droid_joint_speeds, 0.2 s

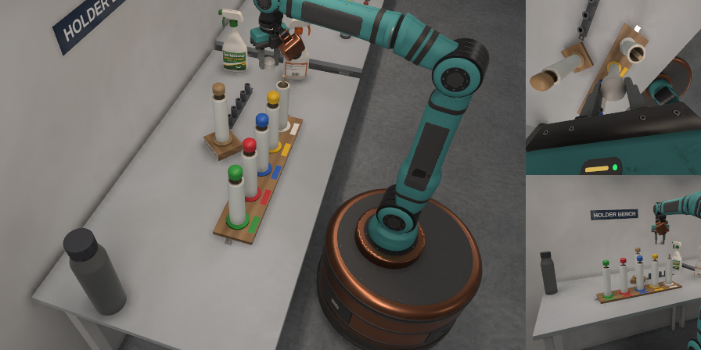R joints 14 -6 94 1 91 -143, 580 -127 322, 1 1 -100, -77 -64 -1, 40. Base. Camera 304 1065 1145, 16 -65 -74, -97 -25 1

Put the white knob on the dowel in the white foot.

[0.33, -0.10, 0.05, 0.00, 0.06, -0.33, 0.73, 0.000, 0.000, 0.00]
